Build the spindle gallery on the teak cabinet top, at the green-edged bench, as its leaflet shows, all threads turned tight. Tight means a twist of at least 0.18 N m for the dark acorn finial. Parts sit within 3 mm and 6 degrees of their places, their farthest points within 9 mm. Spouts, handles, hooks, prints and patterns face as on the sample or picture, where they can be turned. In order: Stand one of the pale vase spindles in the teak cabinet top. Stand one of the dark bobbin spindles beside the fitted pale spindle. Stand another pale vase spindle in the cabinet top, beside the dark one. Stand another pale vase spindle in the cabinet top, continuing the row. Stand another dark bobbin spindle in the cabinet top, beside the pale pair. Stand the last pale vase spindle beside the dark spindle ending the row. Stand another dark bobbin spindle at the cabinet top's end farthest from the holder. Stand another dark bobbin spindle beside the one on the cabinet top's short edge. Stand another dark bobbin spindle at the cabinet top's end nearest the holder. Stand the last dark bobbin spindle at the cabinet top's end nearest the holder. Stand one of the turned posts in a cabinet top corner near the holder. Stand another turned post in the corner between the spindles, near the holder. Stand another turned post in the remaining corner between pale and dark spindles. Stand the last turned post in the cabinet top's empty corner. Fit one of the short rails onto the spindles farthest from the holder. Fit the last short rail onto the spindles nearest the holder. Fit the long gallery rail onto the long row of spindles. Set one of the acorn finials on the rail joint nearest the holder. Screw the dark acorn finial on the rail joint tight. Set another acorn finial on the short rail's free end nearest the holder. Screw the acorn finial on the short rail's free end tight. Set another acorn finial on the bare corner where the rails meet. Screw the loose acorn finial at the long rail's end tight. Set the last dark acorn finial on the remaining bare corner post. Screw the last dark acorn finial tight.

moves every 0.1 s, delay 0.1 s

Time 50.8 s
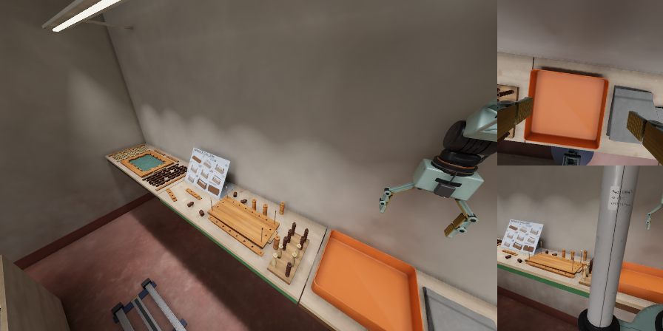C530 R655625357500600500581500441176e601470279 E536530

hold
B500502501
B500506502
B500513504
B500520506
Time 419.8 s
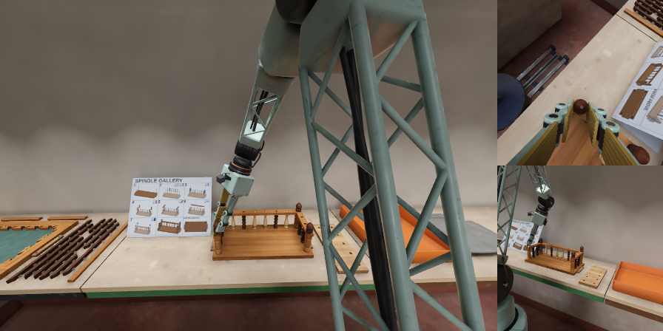C520 R470615389465593487448492585027e527459314 E479520

R499483499
R499489499501500498500
hold
hold
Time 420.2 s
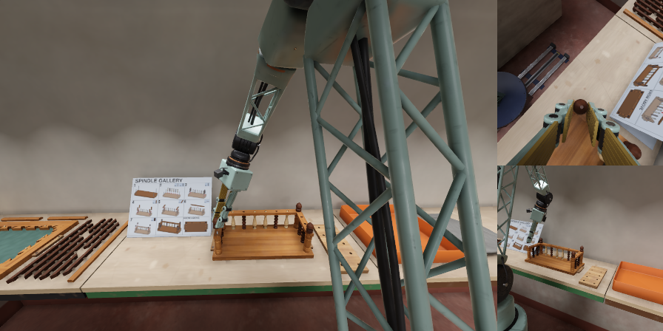C520 R470609389467594488447492585027e527458310 E479520

hold
R500503501501500499500
R500507501502501497500
R500510500502501495500
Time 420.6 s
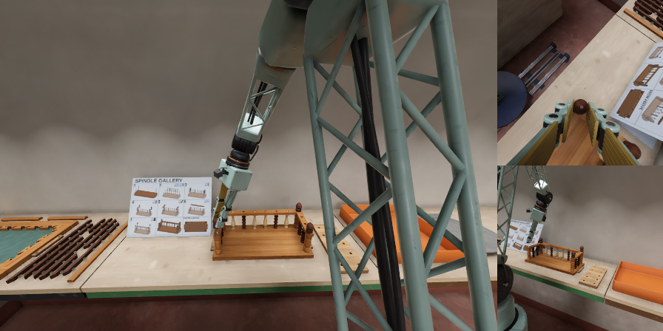C520 R470609389467594488447492585027e527458310 E479520

R500510500502501495500
R500509500
R501508500500500499500
R501506500
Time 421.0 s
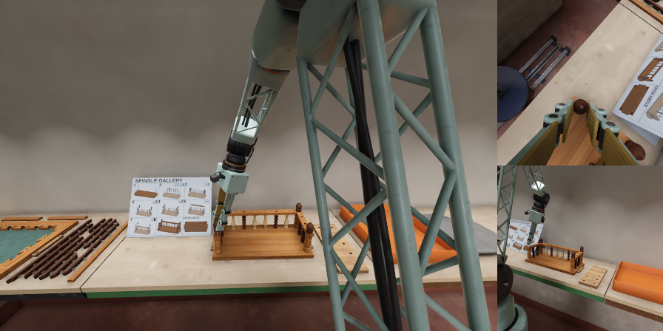C520 R470613389473596491448494585027e525458311 E479520

R500505500
R500505500
hold
hold
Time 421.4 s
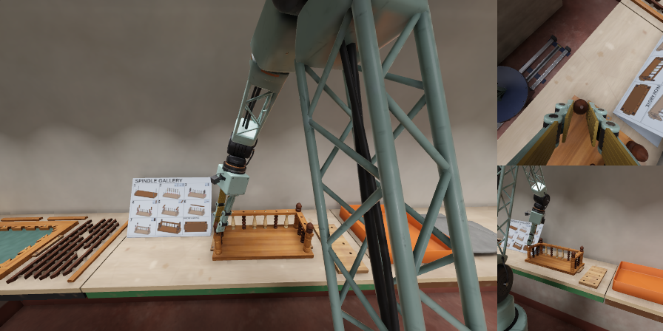C520 R470615389473596490448494585027e524459312 E479520

R499501500
R499497499
R499495499
hold
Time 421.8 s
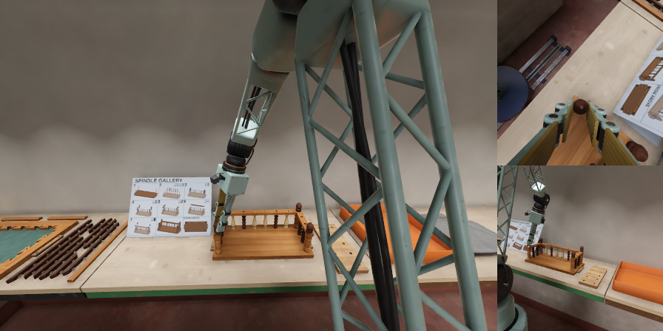C520 R470614389473596490448494585027e524458311 E479520

hold
R500502500
hold
hold
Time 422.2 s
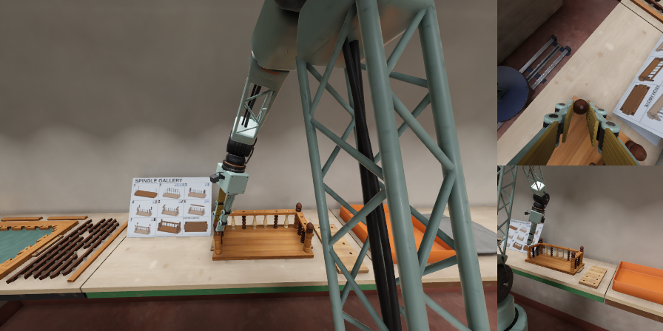C520 R470613389473596491448494585027e524458311 E479520

R500500500
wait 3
R500501500
R500502500
R500503500
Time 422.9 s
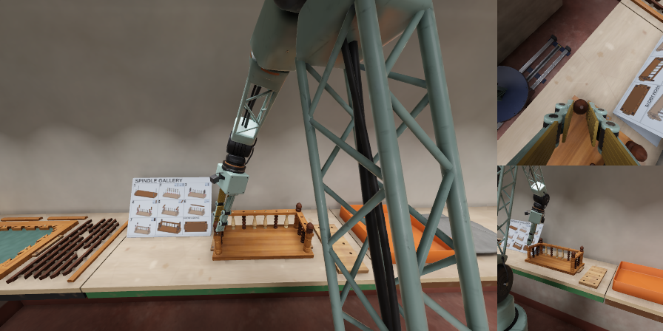C520 R470614389473596491448494585027e524458311 E479520

R500504500
R500504500
R500503499
hold
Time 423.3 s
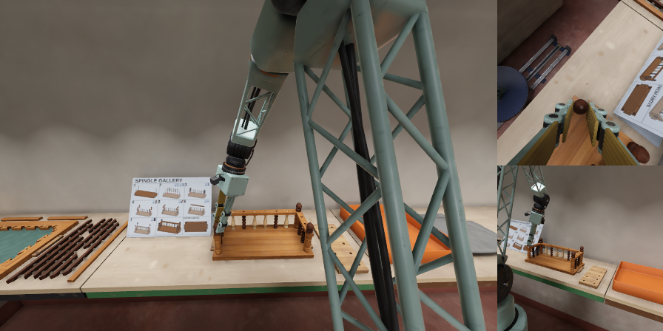C520 R470616389473596491448494585027e524459312 E479520

hold
hold
R500502500
R500503500
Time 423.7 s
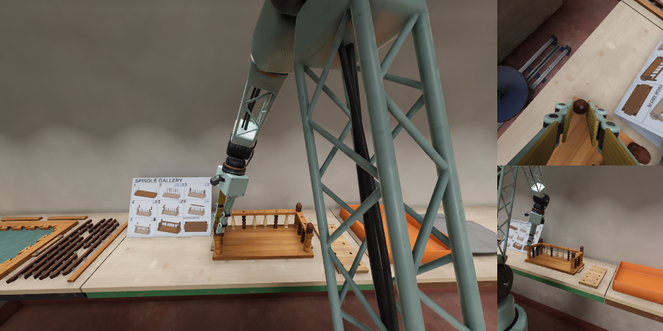C520 R470616389473596491448494585027e524459312 E479520

hold
R500500500500500500518
hold
hold
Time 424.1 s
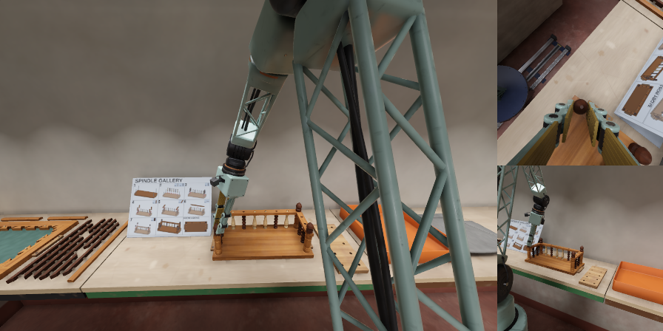C520 R470617389473596491448494585030e524459312 E479520

hold
hold
R500500500501498498500
R499501499502496497500
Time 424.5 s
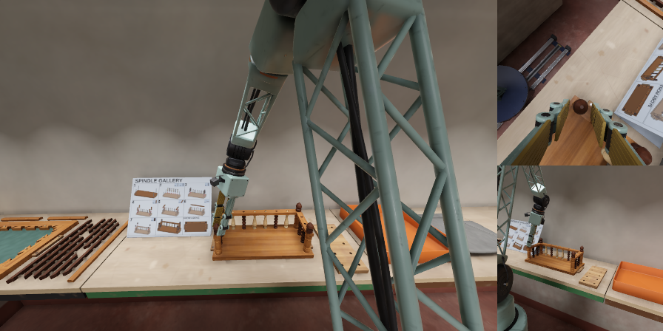C520 R470617389474596491448494585046e524459312 E479520

R498501498502492494500
R498502498503490492500
R496503498504488490500
R497503497505487490500
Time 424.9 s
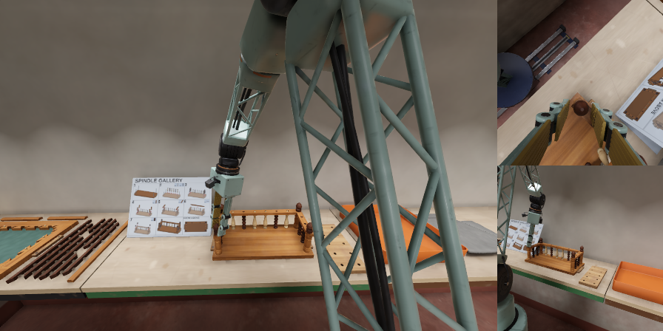C520 R469617388483598492437496578046e521459312 E479520

R496502499506487491500
R497502499506488492500
R498502499505491494500
R499502499503494496460
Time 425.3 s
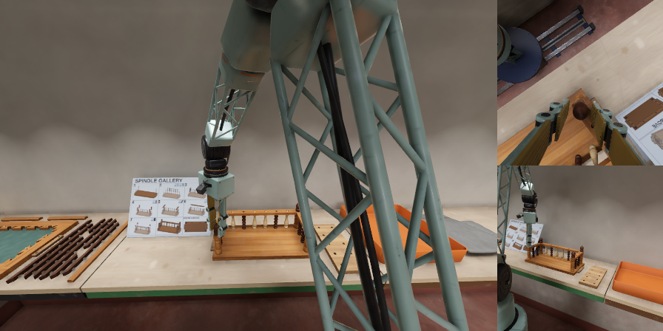C520 R468618387497600498424499565046e516459309 E479520

R499501499502498498460
R499501500501500499460
R500500500500500500466
R501500500
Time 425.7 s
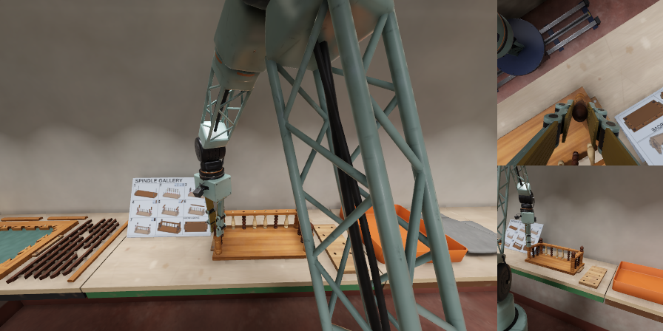C520 R467619387500600500422500562027e514459308 E479520

hold
hold
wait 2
R501500500500517500500
R501500500500534500500
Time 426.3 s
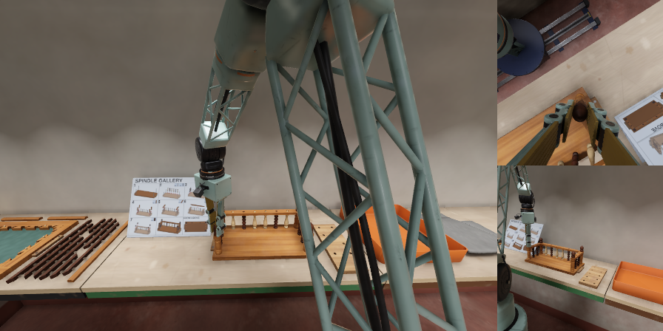C520 R467619387500600500423500564027e514459308 E479520

R501500500500541500500
R501500500500541500500
R501500499500541500500
R501500499499541500500
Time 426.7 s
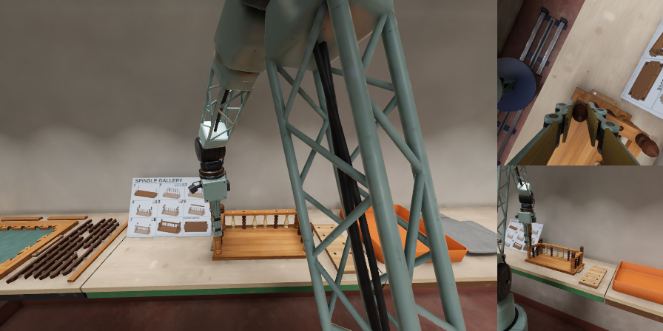C520 R467619387500600500471500596027e514459308 E479520

R501500499499542500500
R502500499500542500500
R502500498500541500500
R502500498499541500500
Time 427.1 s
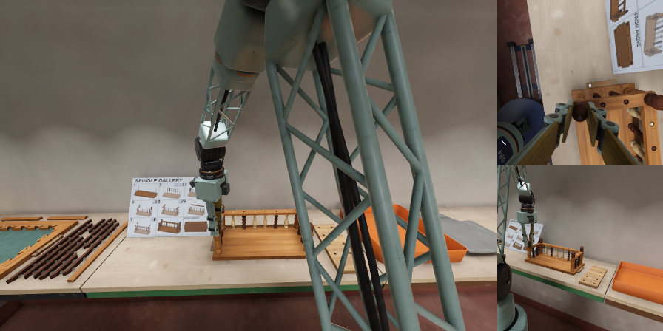C520 R467619387500600500524500597027e514459308 E479520

R501500498500542500500
R501500498500542500500
R501500498499541500500
R501500497499541500500
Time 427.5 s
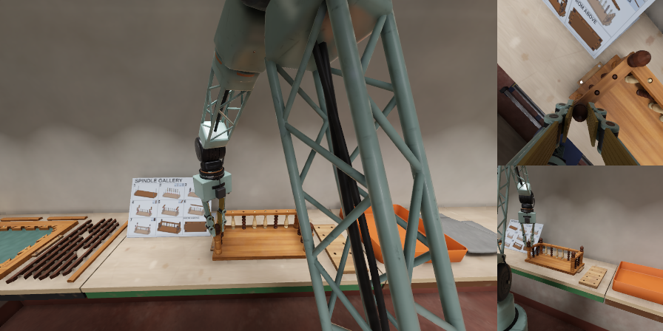C520 R467619388500600500580500561027e514459308 E479520

R501500497499542500500
R501500497500542500500
R500500497500541500500
R500500497499541501500
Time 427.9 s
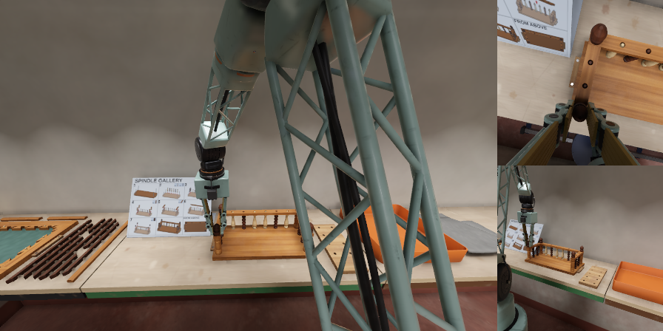C520 R467619388500600501600500505027e514459309 E479520

R500500497499542501500
R500500497499542500500
R499500497500541500500
R499500497500541500500
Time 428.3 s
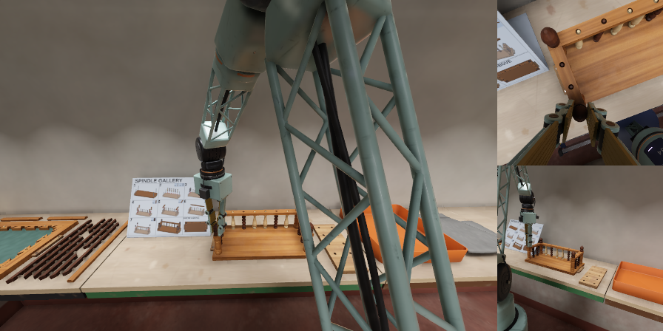C520 R468619388500600500585500447027e514459309 E479520

R499500497499542500500
R499500498499542501500
R499500498500541500500
R498499498500541500500
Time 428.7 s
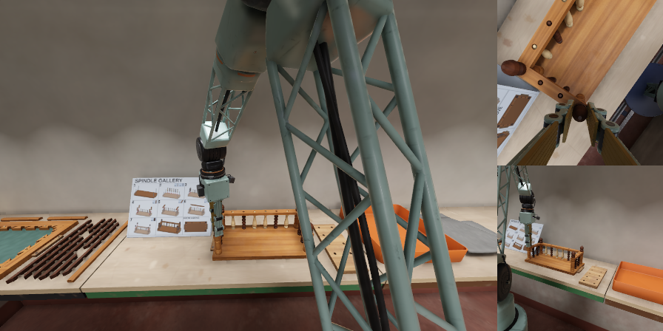C520 R468619388500600500540500408027e514459309 E479520

R498499498500542500500
R498499498499542501500
R498499499499541501500
R498499499500541501500
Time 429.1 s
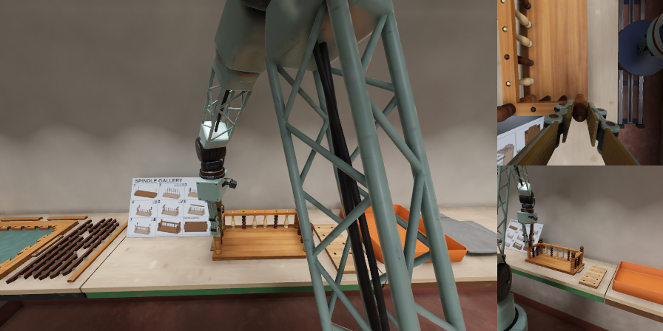C520 R468619387500600500480500402027e514459309 E479520

R498499499500541500500
R498499499500539500513
R499499500500527500500
R499499500500513501500
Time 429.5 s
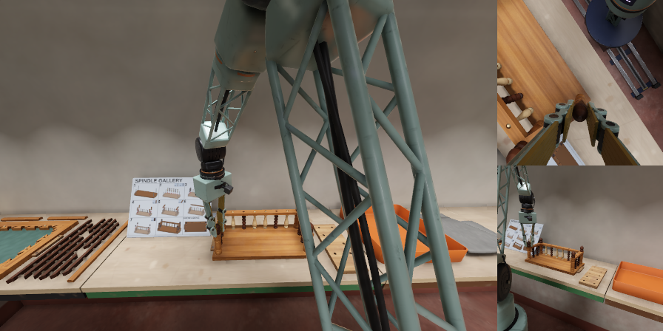C520 R468619387500600500431500428030e514459308 E479520

hold
R500500500500501500500
hold
hold
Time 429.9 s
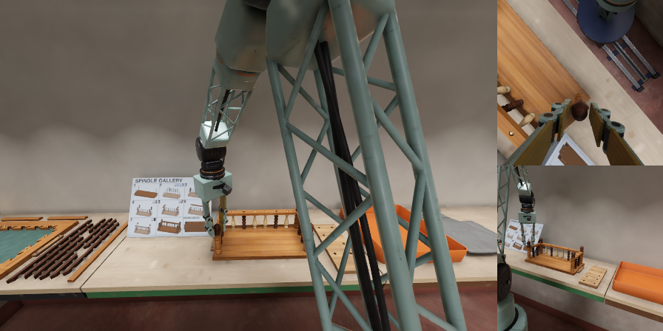C520 R468619387500600500426500433040e514459308 E479520

hold
hold
R500500500500483500500
R500500500500466500500
R500500500500459500500
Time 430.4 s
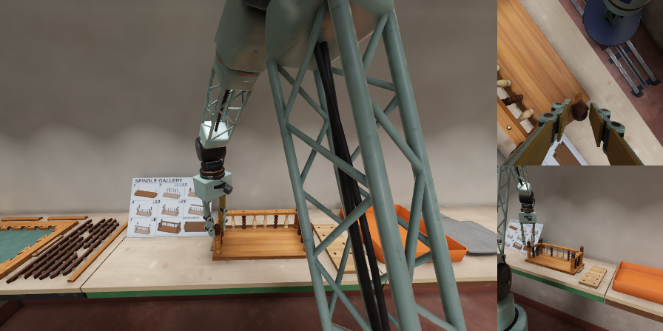C520 R468619387500600500432500426040e514459308 E479520

R500500500500458500500
R500500500500458500500
R500500500500459500500
R500500500500459500500
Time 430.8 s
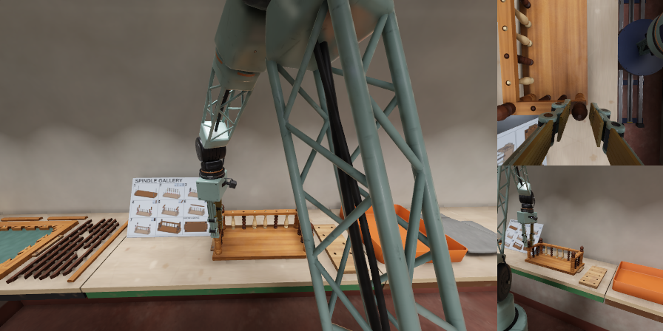C520 R468619387500600500495500400040e514459308 E479520

R500500500500459500500
R500500500500459500500
R500500500500459500500
R500500500500458500500
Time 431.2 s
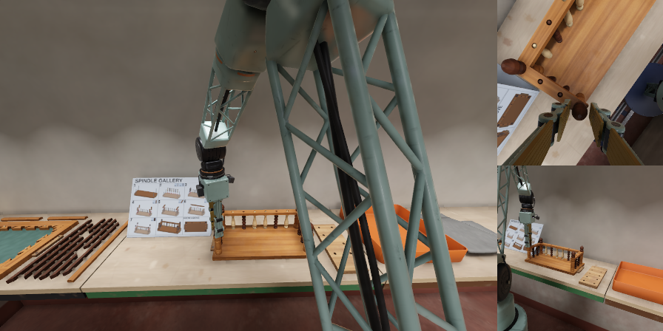C520 R468619387500600500553500415040e514459308 E479520

R500500500500459500500
R500500500500459500500
R500500500500459500500
R500500500500459500500
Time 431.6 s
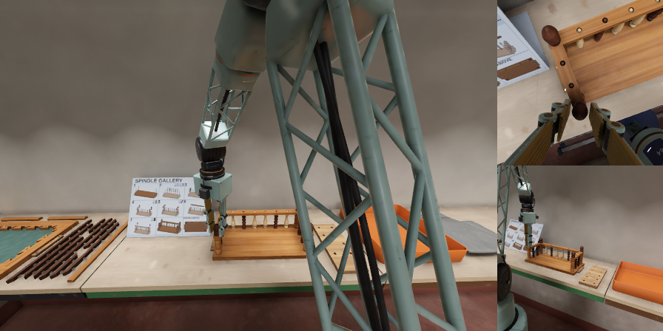C520 R468619387500600500592500462040e514459308 E479520

R500500500500459500500
R500500500500458500500
R500500500500459500500
R500500500500459500500
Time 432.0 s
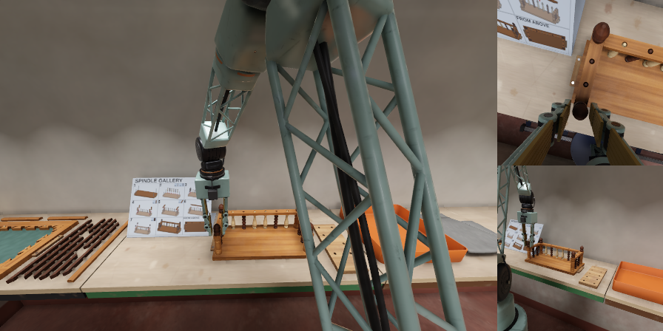C520 R468619387500600500598500522040e514459309 E479520

R500500501500459500500
R500500501500458500500
R500500500500458500500
R500500499500459500500
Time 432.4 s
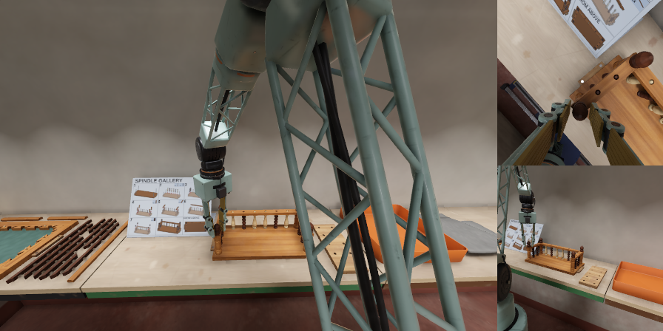C520 R468619387500600500567500574040e514459309 E479520

R500500500500459500500
R500500500500459500500
R500500500500459500500
R500500500501459501500
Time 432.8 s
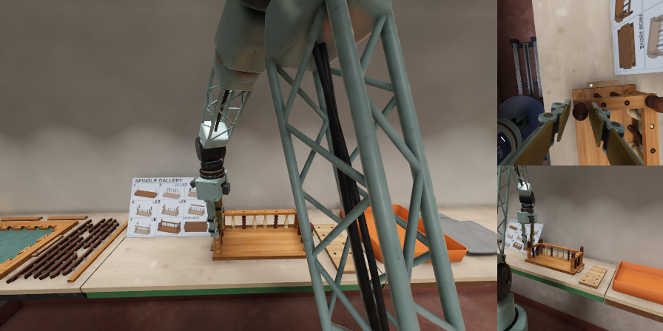C520 R468619387500600500512500599040e514459309 E479520

R500500500501459501500
R501500500500459500500
R500500500500459499500
R500500500500459500500
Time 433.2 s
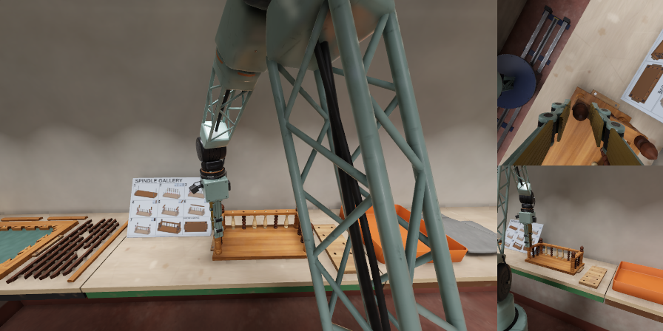C520 R468619387500600500453500588040e514459308 E479520

R500500500500459500500
R500500501500459500500
R500500500500458500500
R500500500500458500500
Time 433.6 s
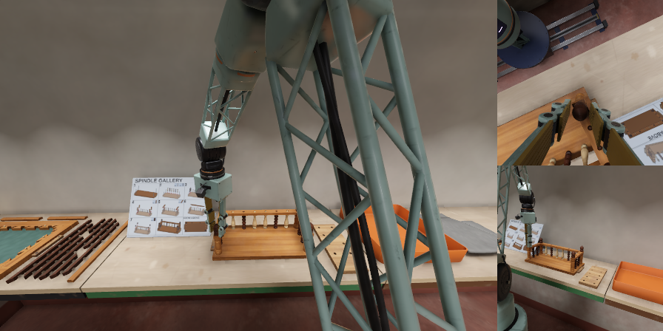C520 R468619387500600500411500545040e514459309 E479520

R500500500500459500500
R500500500500459500500
R500500500500462500460
R500500500500474500500
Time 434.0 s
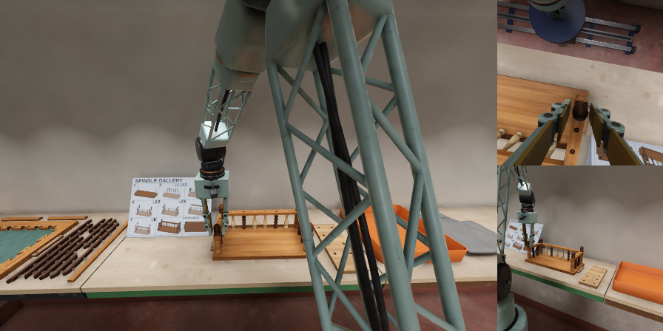C520 R468619387500600500401500486040e514459309 E479520

R500500500500488500500
hold
hold
R500500500500500501500
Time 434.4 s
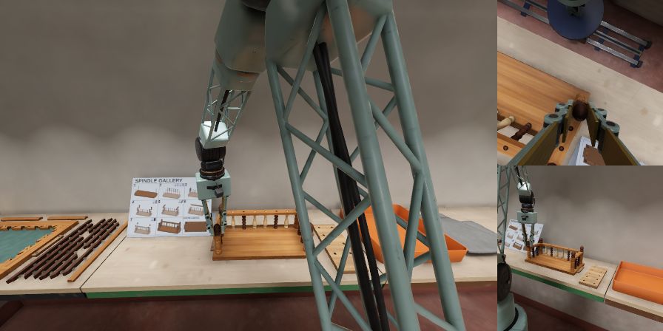C520 R468619387500600500405500468027e514459309 E479520

hold
hold
hold
R500500500500517500500
R500500500500534500500
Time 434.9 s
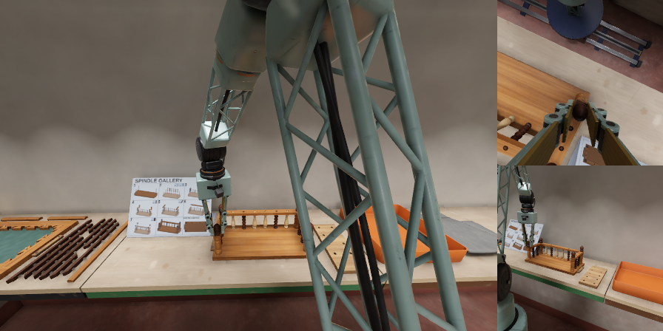C520 R468619387500600500405500468027e514459309 E479520

R500500500500542500500
R500500500500542500500
R500500500500541500500
R500500500500541500500
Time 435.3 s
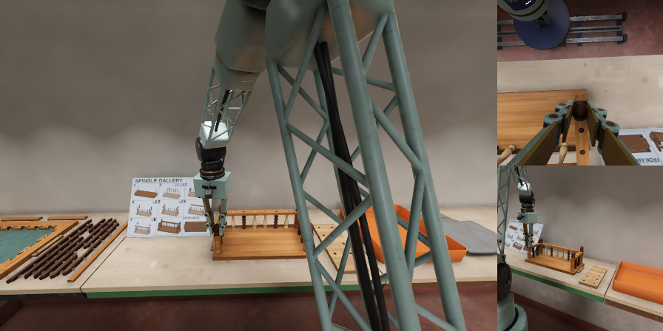C520 R468619387500600500403500523027e514459308 E479520

R500500500500541500500
R501500500500541500500
R501500500500541500500
R501500500500542500500
